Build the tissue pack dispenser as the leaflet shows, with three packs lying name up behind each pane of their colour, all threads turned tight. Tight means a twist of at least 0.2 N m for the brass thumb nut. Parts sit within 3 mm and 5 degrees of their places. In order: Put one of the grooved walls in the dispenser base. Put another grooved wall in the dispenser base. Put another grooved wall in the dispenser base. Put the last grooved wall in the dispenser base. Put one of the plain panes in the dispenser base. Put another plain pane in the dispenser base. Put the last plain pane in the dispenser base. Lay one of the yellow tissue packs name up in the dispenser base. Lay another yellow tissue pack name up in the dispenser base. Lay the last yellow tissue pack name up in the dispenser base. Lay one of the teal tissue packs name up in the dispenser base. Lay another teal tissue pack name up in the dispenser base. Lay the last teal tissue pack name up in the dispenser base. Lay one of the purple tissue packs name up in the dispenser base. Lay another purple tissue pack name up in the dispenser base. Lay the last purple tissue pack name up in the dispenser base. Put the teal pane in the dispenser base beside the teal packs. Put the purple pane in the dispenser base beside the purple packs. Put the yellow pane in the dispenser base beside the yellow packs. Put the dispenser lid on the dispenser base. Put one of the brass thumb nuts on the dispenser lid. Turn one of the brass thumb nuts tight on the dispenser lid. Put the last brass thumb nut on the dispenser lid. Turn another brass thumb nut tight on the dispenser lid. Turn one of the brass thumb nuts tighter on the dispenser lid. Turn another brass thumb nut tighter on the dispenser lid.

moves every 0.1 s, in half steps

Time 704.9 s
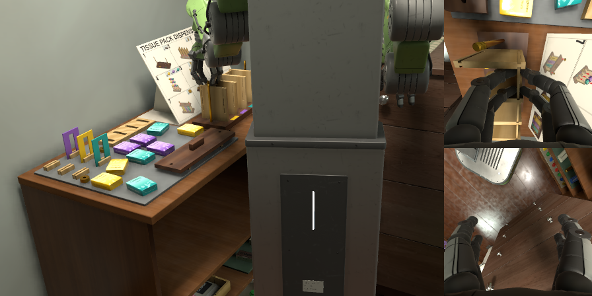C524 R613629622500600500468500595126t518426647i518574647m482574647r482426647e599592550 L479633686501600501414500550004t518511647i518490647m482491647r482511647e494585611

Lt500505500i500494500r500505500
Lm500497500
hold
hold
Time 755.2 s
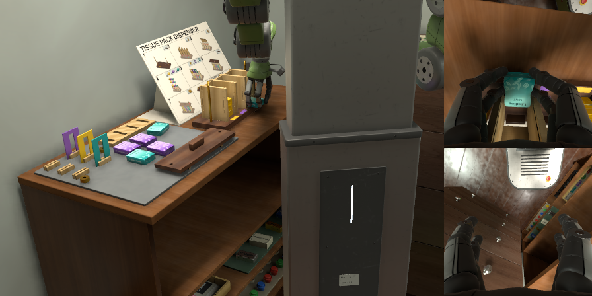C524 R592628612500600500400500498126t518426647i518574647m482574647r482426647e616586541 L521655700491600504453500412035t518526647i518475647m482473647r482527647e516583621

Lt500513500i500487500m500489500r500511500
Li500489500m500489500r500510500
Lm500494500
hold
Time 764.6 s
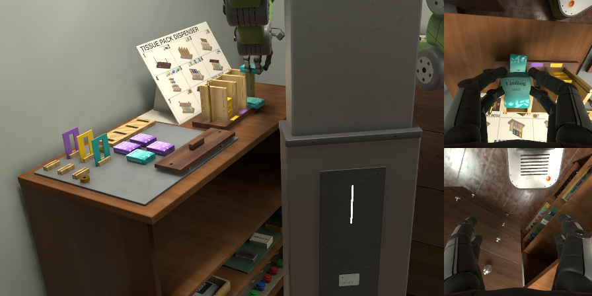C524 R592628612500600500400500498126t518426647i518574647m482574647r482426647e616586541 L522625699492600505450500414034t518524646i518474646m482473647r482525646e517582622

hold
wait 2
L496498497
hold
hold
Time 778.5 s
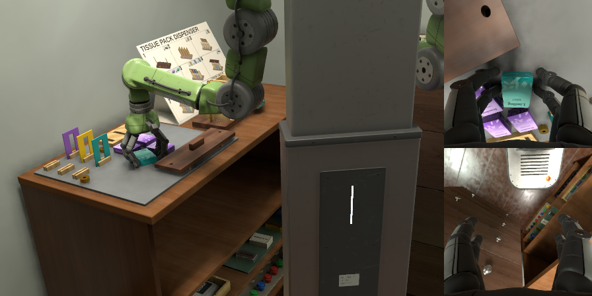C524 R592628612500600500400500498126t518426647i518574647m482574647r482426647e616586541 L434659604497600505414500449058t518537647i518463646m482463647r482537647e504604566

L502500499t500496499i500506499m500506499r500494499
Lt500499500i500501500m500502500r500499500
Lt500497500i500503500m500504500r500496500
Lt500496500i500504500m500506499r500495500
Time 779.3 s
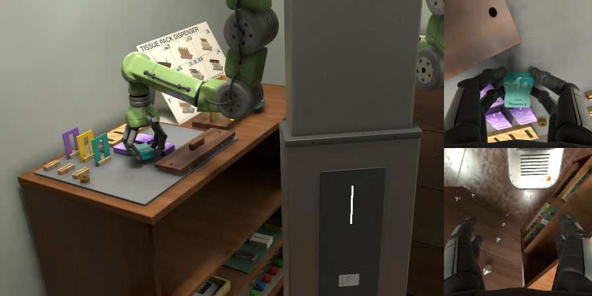C524 R592628612500600500400500498126t518426647i518574647m482574647r482426647e616586541 L434653606497600505415500448036t518526646i518474646m482473646r482527646e504604567

L514428555500492500500t500497499i500504499m500505499r500495499
L522430576500488500500t500498500i500502499r500496499
L528438587502486499500t500499501m500503500r500497500
L530444592502486499500i500500501
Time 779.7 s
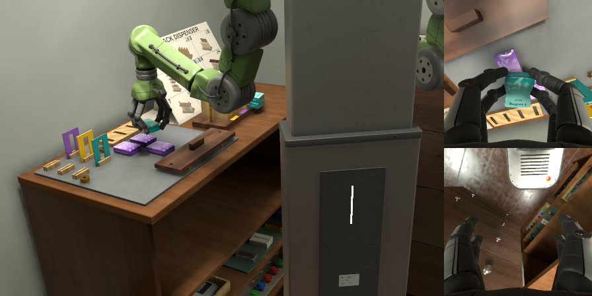C524 R592628612500600500400500498126t518426647i518574647m482574647r482426647e616586541 L439640622496600505420500440032t518524646i518476645m482475646r482526646e499602572

L536448591502486499500
L543448590502484499500
L549448585502484499500
L554446582502484499500
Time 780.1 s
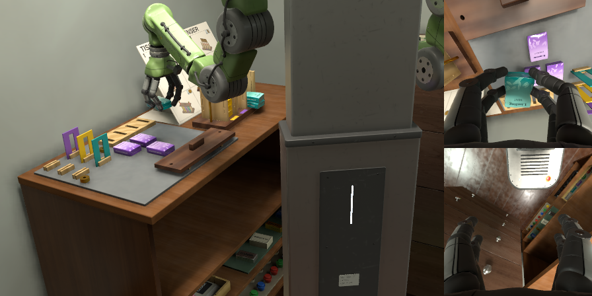C524 R592628612500600500400500498126t518426647i518574647m482574647r482426647e616586541 L448629641495600505427500432033t518525646i518476646m482474646r482526647e494599581

L561448577502484499500
L567450572503486501500m500502500
L573454566501486502500r500498500
L579456565502486499500
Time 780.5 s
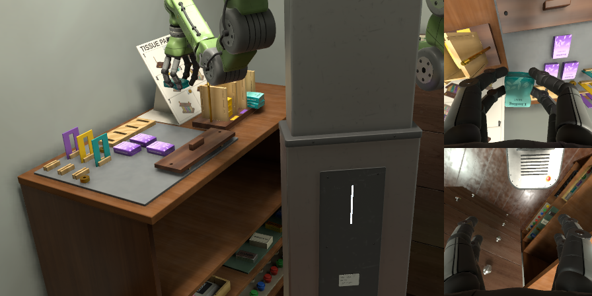C524 R592628612500600500400500498126t518426647i518574647m482574647r482426647e616586541 L462619657494600504435499424033t518525646i518476646m482474647r482527647e495590590

L585462563502488499500
L587468562502488499500
L588476561503490501500
L590482560503490501500
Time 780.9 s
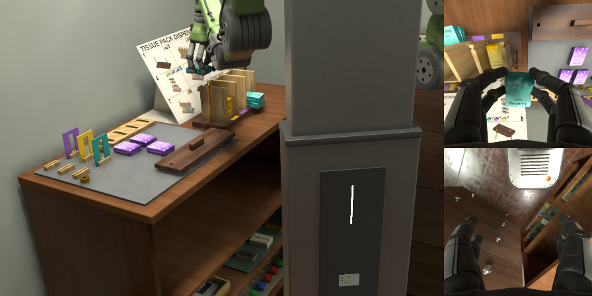C524 R592628612500600500400500498126t518426647i518574647m482574647r482426647e616586541 L480613670493600504442499419033t518525646i518476646m482474647r482527647e500583598

L590488560502492499500
L591496562502492499500
L591502562502494499500
L591508562502494499500
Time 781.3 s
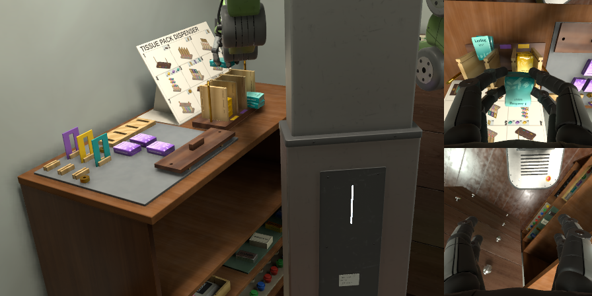C524 R592628612500600500400500498126t518426647i518574647m482574647r482426647e616586541 L497613682492600504446499416033t518525646i518476646m482474647r482527647e506581609

L590514560502496499500
L588520559503496501500
L580528554503496501500
L570536546
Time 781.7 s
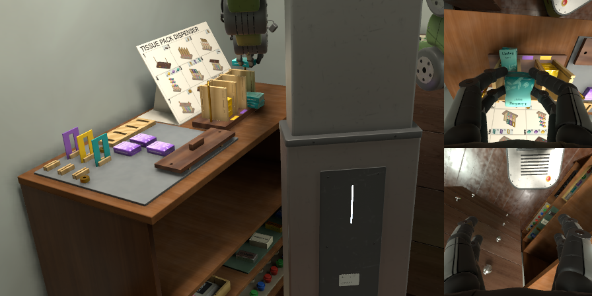C524 R592628612500600500400500498126t518426647i518574647m482574647r482426647e616586541 L518618696491600503449498414033t518525646i518476646m482474647r482527647e514580620

L546540531504498498500
L521538514
L503528501
L496512497
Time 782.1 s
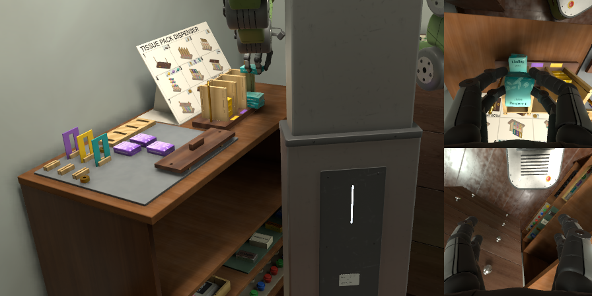C524 R592628612500600500400500498126t518426647i518574647m482574647r482426647e616586541 L522625699492600504450500413033t518525646i518476646m482474647r482527647e517580622

hold
hold
hold
hold
hold
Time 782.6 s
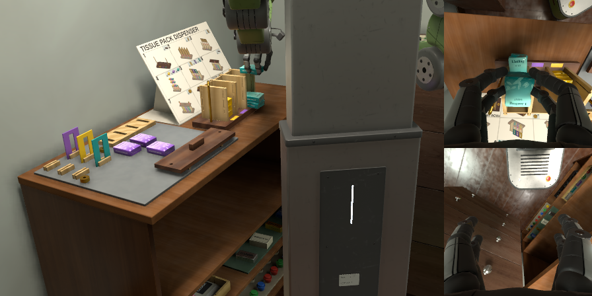C524 R592629612500600500400500498126t518426647i518574647m482574647r482426647e616586541 L522625700492600505450500413033t518525646i518476646m482474647r482527647e517581622

L498498496
hold
L498498496
hold
hold
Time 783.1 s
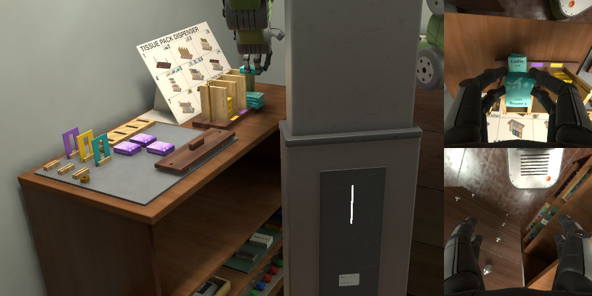C524 R592628612500600500400500498126t518426647i518574647m482574647r482426647e616586541 L522625699492600505450500414033t518525646i518476646m482474647r482527647e516581622

L500508500500498500500
L501522502500494500500
L501544502
L500562500
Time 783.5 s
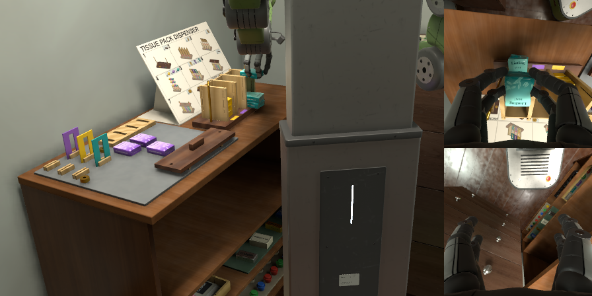C524 R592628612500600500400500498126t518426647i518574647m482574647r482426647e616586541 L522630700492600504452500412033t518525646i518476646m482474647r482527647e517581622

L499566498
L499562498
L499546498
L499528498
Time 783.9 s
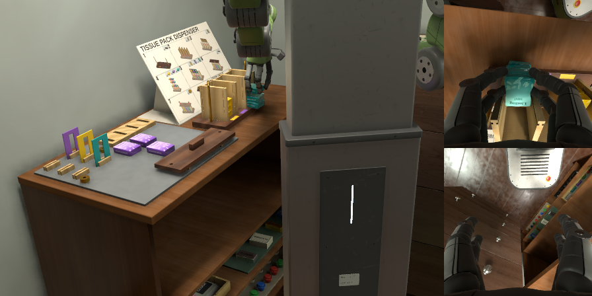C524 R592628612500600500400500498126t518426647i518574647m482574647r482426647e616586541 L522643700492600504452499412033t518525646i518476646m482474647r482527647e516583621

L501512497
hold
hold
L499496498
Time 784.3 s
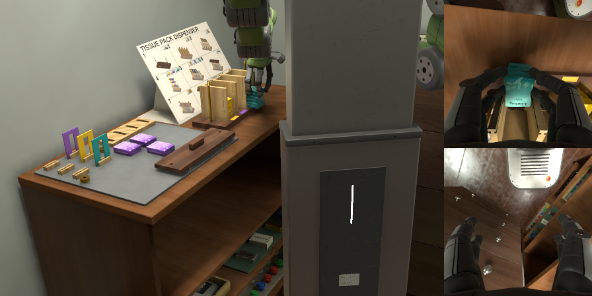C524 R592628612500600500400500498126t518426647i518574647m482574647r482426647e616586541 L522645700492600504452500412033t518525646i518476646m482474647r482527647e516583621

hold
hold
Li500499500
Lt500503500i500497500m500499500r500500499
Lt500508500i500491500m500493500r500506500
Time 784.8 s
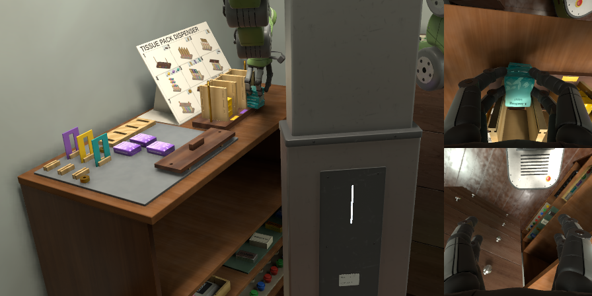C524 R592628612500600500400500498126t518426647i518574647m482574647r482426647e616586541 L522645700492600505452500412036t518526646i518474646m482473647r482528647e516583621

Lt500512500i500488500m500489500r500510500
Lt500510500i500490500m500489500r500510500
Lm500493500
Lt500503500i500497500r500503500
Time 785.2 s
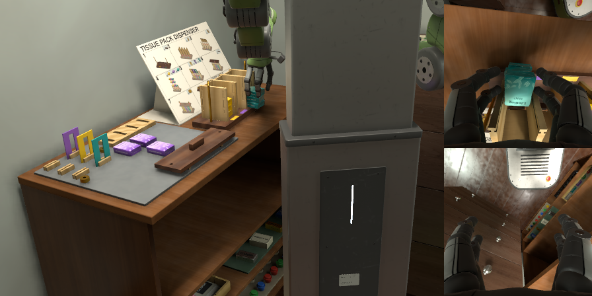C524 R592628612500600500400500498126t518426647i518574647m482574647r482426647e616586541 L522645700492600505452500412058t518537646i518463647m482462647r482538647e516583621

hold
L499498498
L499488498
L501476497
L506468490503496501500
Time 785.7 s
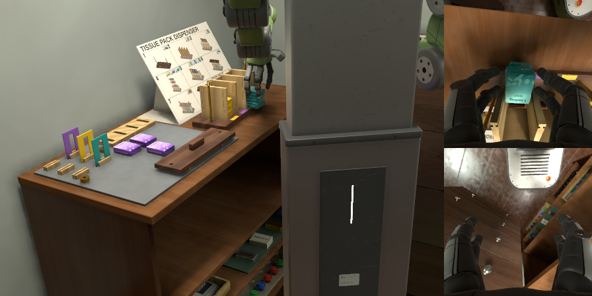C524 R592628612500600500400500498126t518426647i518574647m482574647r482426647e616586541 L522642700492600505452500412060t518538646i518462646m482462647r482538647e516583621

L513468480505492502500
L528482462509482504500
L542504441510474506500
L539534436513466507500
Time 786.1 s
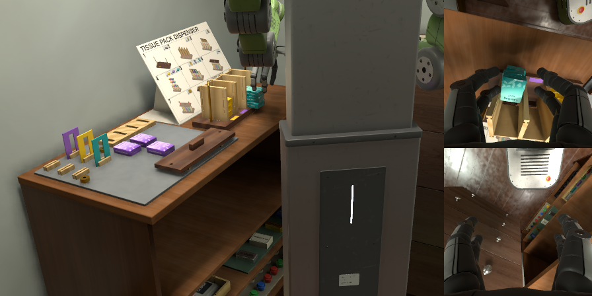C524 R592628612500600500400500498126t518426647i518574647m482574647r482426647e616586541 L526639695489599509460504408060t518538646i518462646m482462647r482538647e519589612

L526556445513460509500
L509570460509462509500
L496574478505470506500
L492560493504484503500
